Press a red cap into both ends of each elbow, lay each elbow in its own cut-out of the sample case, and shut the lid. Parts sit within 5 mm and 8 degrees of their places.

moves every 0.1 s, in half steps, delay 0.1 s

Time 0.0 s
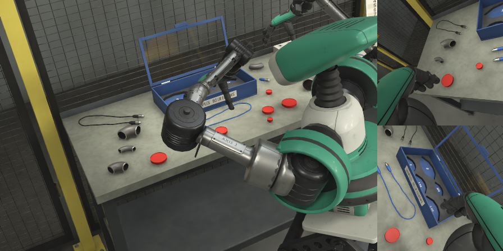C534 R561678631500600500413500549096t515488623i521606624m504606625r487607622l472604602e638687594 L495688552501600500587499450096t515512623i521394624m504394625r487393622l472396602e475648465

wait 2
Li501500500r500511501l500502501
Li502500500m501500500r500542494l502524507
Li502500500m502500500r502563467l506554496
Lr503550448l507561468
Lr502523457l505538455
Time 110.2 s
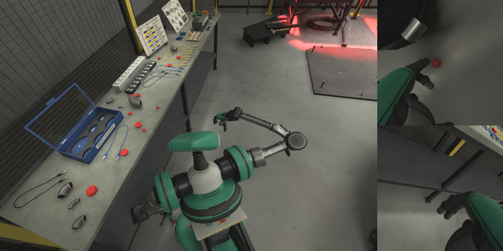C550 R531744448500600500440500580077t515501625i523593625m506592625r490540566l478539559e617707383 L408911349431568524435427522087t515481625i526360601m504397626r490461569l479461560e399785321

Lm500508501r499499504
Li500502502m500508500r499499504
Li500498498m500508500r500499504
Li500498498m500508500r500499504
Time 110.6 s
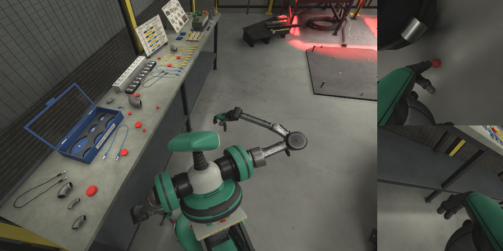C550 R531744448500600500440500580077t515501625i523593625m506592625r490540566l478539559e617707383 L408912349431568524435427522079t515480625i525365606m503408627r488460574l479461560e399785321

Lm500508500r500498504
Li500499499m500507499r500498504
Li500501500m500507499r500498504
Lm500506500r500498504
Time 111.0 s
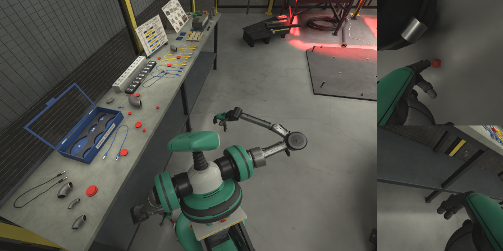C550 R531745448500600500440500580077t515501625i523593625m506592625r490540566l478539559e617707383 L408912349431568524435427522076t515481624i525362604m503417626r488458579l479461560e399785321

Li500502501m500505500r500498504
L502500500i500501501m500505500r500498504
Li500502502m500506500r500497504
Lm500505500r500497504
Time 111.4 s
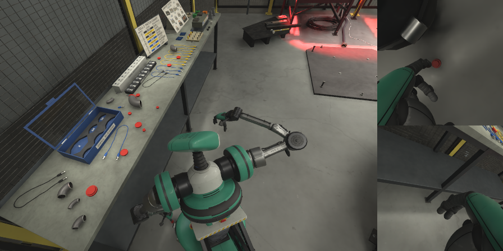C550 R531745448500600500440500580077t515501625i523593625m506592625r490540566l478539559e617707383 L408912349431568524435427522072t515481624i525364604m503424626r488456584l479461560e399785321

L500500500i500500501m501506500r500497504
Lm501505499r500497504
Li500499499r500497504
L500502500i500498498r500497504
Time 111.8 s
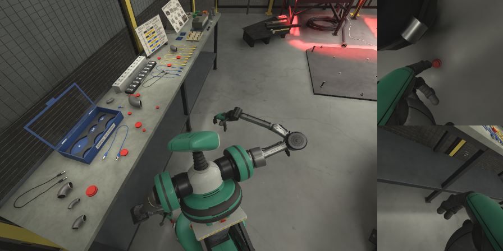C550 R531745448500600500440500580077t515501625i523593625m506592625r490540566l478539559e617707383 L408912349431568524435427522068t515481625i525364606m504432626r488452590l479461560e399785321

L502504500r500496504
L502508498i500497498r500496504
L504512496i501498498r500496504
L504514494i500498498r500496504
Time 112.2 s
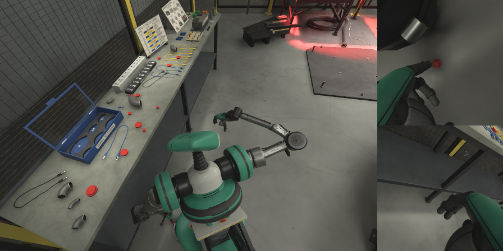C550 R531745448500600500440500580077t515501625i523593625m506592625r490540566l478539559e617707383 L408913349431568524435427522068t515481625i525363605m504433625r488448594l479461560e400786321

L504514496i500501501r500496503
L504516496i500501501r500496503
L506516494500502502500i500501500r500495503
L504516494i500500499r500495503
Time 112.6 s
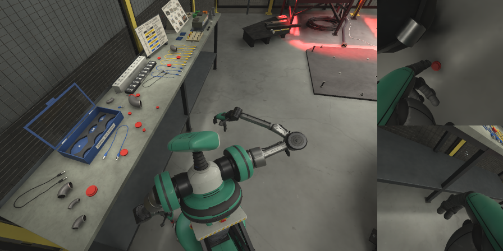C550 R531745448500600500440500580077t515501625i523593625m506592625r490540566l478539559e617707383 L409916348431568524435427522068t515481625i525363605m504433625r488443599l479461560e402788322

L506516496i500501500r500495503
L504516496i500501501r499495503
L506516496i500502502r499495503
L504514496r500495503
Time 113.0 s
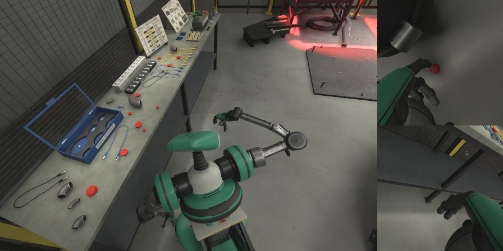C550 R531745448500600500440500580077t515501625i523593625m506592625r490540566l478539559e617707383 L410920347431568525436426522068t515481625i525364605m504433625r488436603l479461560e406791323

L504516496i500500501r500495502
L504516494r500494502
L506516496i500499499r500494502
L504514496500500502500i500498498r500494502
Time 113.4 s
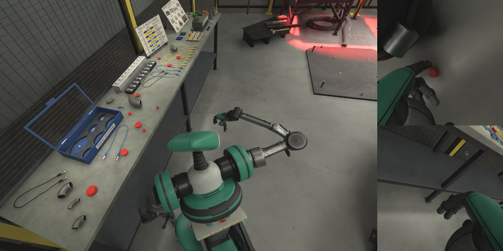C550 R531745448500600500440500580077t515501625i523593625m506592625r490540566l478539559e617707383 L411923346431568525436426522067t515481625i525364606m504433625r488430606l479461560e410793324

L504514496r500494502
L504512494i500497498r499494501
L504510496i500498498r499494501
Li500498498r499494501
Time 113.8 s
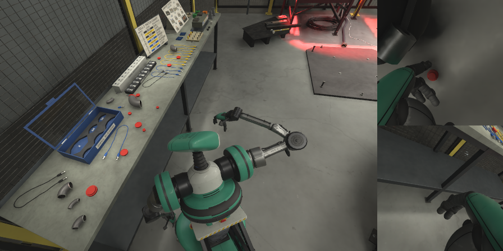C550 R531745448500600500440500580077t515501625i523593625m506592625r490540566l478539559e617707383 L412926345430567525437426522068t515481625i525363605m504433625r488422609l479461560e414795325

Li500501501r500494501
L500500500i500501501r500494501
Li500501500r500494500
Li500500499r500493500
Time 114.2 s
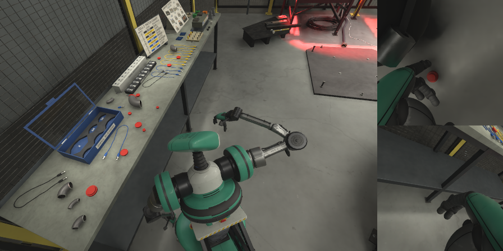C550 R531745448500600500440500580077t515501625i523593625m506592625r490540566l478539559e617707383 L412927345430567525437426522068t515481625i525363605m504433625r487413610l479461560e415796325

Li500501500r500493500
Li500501501r500493500
Li500502502r499494500
Lr499495500
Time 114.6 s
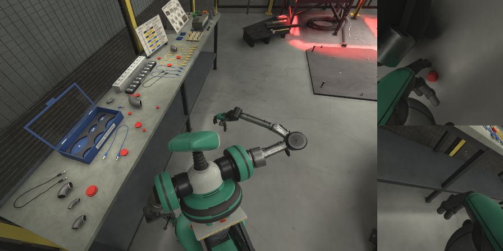C550 R531745448500600500440500580077t515501625i523593625m506592625r490540566l478539559e617707383 L412927345430567525437426522068t515481625i525364605m504433625r487406610l479461560e415796325

Li500500501
Lr500497501
Li500499499
Li500498498r500498501
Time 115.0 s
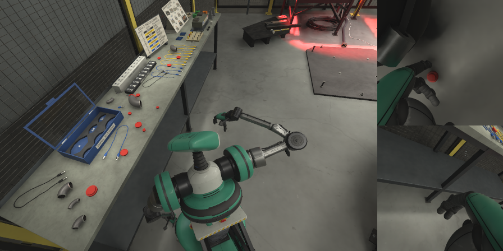C550 R531745448500600500440500580077t515501625i523593625m506592625r490540566l478539559e617707383 L412927345430567525437426522067t515481625i525364606m504433625r486400611l479461560e415796325

Lr500498501
Li500497498r500498501
Li500498498r500497500
Li500498498r500497500
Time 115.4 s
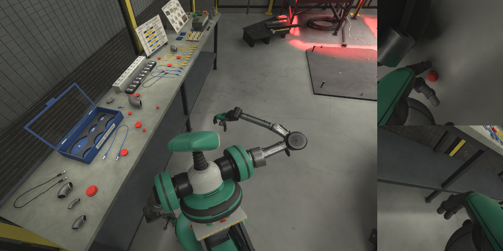C550 R531745448500600500440500580077t515501625i523593625m506592625r490540566l478539559e617707383 L412927345430567525437426522068t515481625i525363605m504433625r486397612l479461560e415796325

Li500501501
Li500501501r500498501
Li500501500r500498501
Li501500500r500498500
Li500501500r500497500
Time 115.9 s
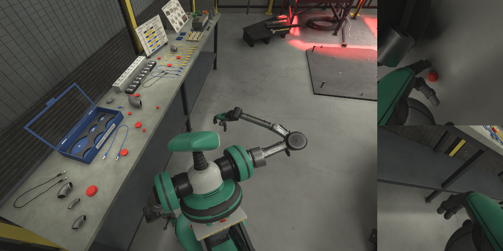C550 R531745448500600500440500580077t515501625i523593625m506592625r490540566l478539559e617707383 L412927345430567525437426522068t515481625i525363605m504433625r486393613l479461560e415796325

Li500501501
hold
Lr500498500
hold
Lr500498500
Lr500498500
hold
Lr500498500
Lr500498500
hold
Lr500498500
Lr500498500
Lr500498500
Li501497497r500502502
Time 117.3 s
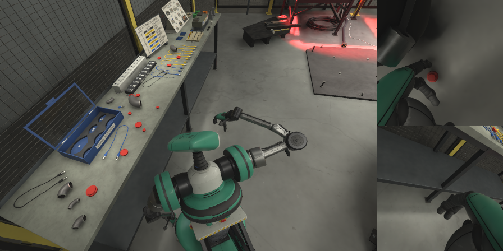C550 R531745448500600500440500580077t515501625i523593625m506592625r490540566l478539559e617707383 L412927345430567525437426522067t515481625i525364605m504433625r485384613l479461560e415796325

Lr499493497
Li501497497
Li500497496
Li500497497r499495497
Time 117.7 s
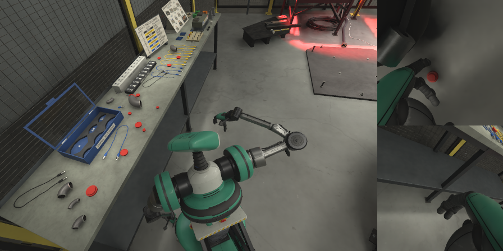C550 R531745448500600500440500580077t515501625i523593625m506592625r490540566l478539559e617707383 L412927345430567525437426522069t515481625i526361601m504433625r485377610l479461560e415796325

Li500496496r499496498
Li501497497
Li501498497r500498499
Li500498497r500498500
